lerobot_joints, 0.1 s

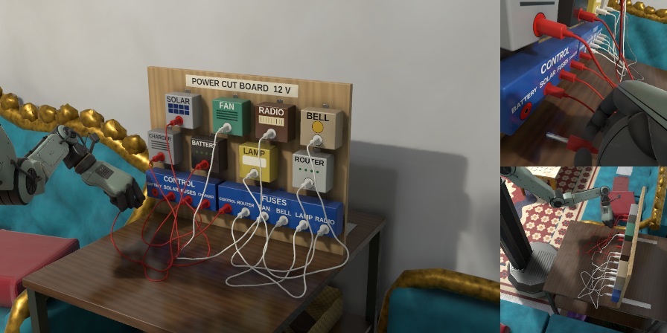R joints -30 32 63 -44 -95 122, 699 168 67, 39 -2 -92, 2 -100 3, 1, tips 23 42 128, 24 70 130, 8 54 76, -13 52 68. Torso joints 645. Base. Camera -471 -949 694, 81 50 -31, 52 -85 -1
{"j1.pos": -30.0, "j2.pos": 31.7, "j3.pos": 63.5, "j4.pos": -44.3, "j5.pos": -95.3, "j6.pos": 122.1, "grip.pos": 1, "thumb_x.pos": 22.5, "thumb_y.pos": 41.8, "thumb_z.pos": 127.9, "index_x.pos": 24.3, "index_y.pos": 69.6, "index_z.pos": 130.4, "middle_x.pos": 8.1, "middle_y.pos": 53.6, "middle_z.pos": 76.0, "ring_x.pos": -13.5, "ring_y.pos": 51.9, "ring_z.pos": 67.7, "t1.pos": 645.3, "forward.pos": 0.0, "left.pos": 0.0, "turn_left.pos": 0.0}

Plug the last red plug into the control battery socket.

{"j1.pos": -29.0, "j2.pos": 31.9, "j3.pos": 64.3, "j4.pos": -44.4, "j5.pos": -96.7, "j6.pos": 122.1, "grip.pos": 0, "thumb_x.pos": 25.5, "thumb_y.pos": 59.8, "thumb_z.pos": 118.9, "index_x.pos": 28.3, "index_y.pos": 52.6, "index_z.pos": 120.4, "middle_x.pos": 8.1, "middle_y.pos": 53.6, "middle_z.pos": 76.0, "ring_x.pos": -13.5, "ring_y.pos": 52.3, "ring_z.pos": 67.7, "t1.pos": 645.2, "forward.pos": 0.0, "left.pos": 0.0, "turn_left.pos": 0.0}
